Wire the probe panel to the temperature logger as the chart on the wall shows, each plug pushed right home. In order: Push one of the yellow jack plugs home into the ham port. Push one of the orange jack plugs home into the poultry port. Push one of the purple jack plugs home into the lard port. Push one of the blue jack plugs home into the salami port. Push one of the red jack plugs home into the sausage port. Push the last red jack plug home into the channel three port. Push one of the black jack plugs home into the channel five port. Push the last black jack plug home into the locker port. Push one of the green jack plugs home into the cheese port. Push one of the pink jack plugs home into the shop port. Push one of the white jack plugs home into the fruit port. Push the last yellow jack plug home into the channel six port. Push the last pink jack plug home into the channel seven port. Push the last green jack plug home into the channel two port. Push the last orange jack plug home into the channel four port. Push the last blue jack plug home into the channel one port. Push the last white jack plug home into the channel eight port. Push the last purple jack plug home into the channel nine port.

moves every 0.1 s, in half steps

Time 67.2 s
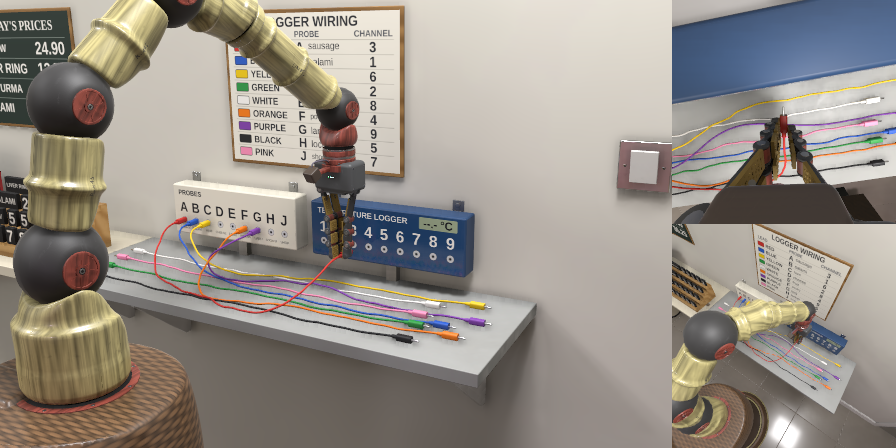C516 R497616602501600501583500444011e434493534

R495496547502472501500
R499498524502488501500
R503498508
R500498500
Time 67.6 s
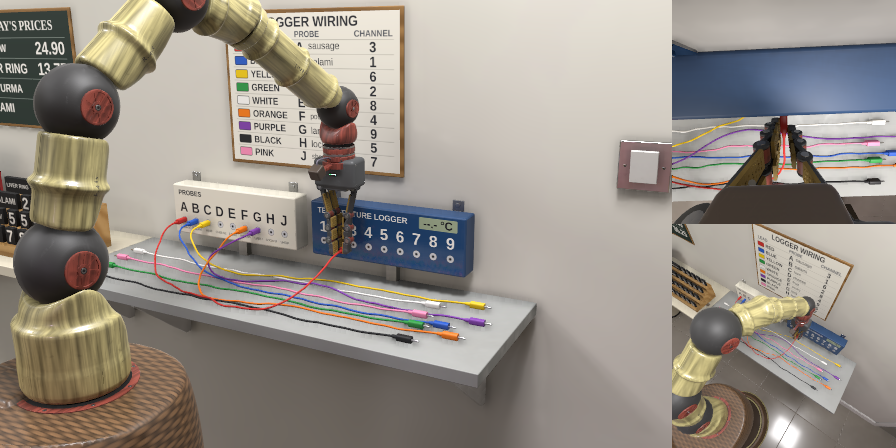C516 R497616607501600502587500451011e435495538

hold
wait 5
R499496497
R500496496
hold
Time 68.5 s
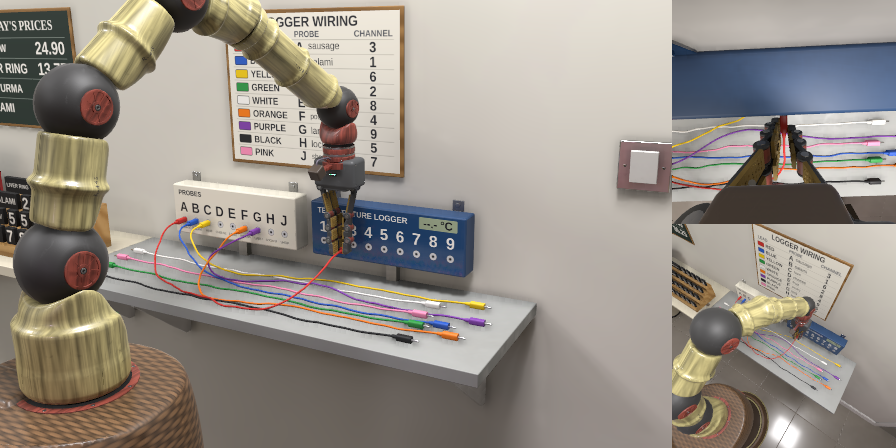C516 R497616607501600502587500451011e435495538

hold
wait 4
R503496504
R504496509
R504496511
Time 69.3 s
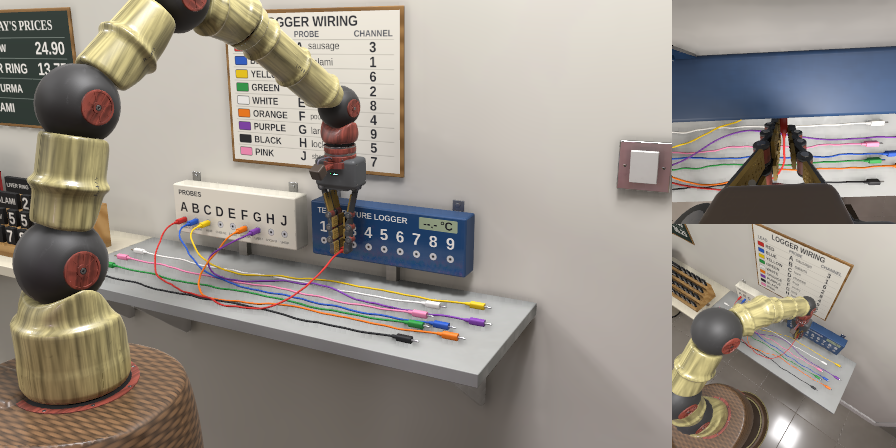C516 R497615608500600501587500451011e436495538

R504496509
R504496506
R504496506503498499500
Re510500512
